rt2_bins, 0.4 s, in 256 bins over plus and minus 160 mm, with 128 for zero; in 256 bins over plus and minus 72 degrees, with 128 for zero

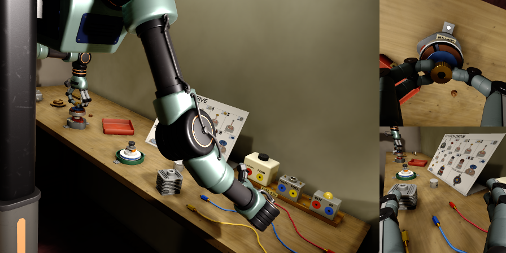R 406 -322 138, 49 87 -7, 87 -48 14, 126, tips 0 -75 146, 12 74 147, -12 74 147. L 401 500 96, 0 0 -100, -24 97 0, 20, tips 0 19 128, 12 -18 129, -12 -18 130. Base. Camera -410 -789 599, 75 57 -33, 65 -75 17

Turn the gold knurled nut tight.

0 128 128 128 128 128 128 0 128 128 128 128 128 128 128 128 128 128 128 128 128 128 79 245 128 128 128 128 128 128 128 128 128 128 128 128
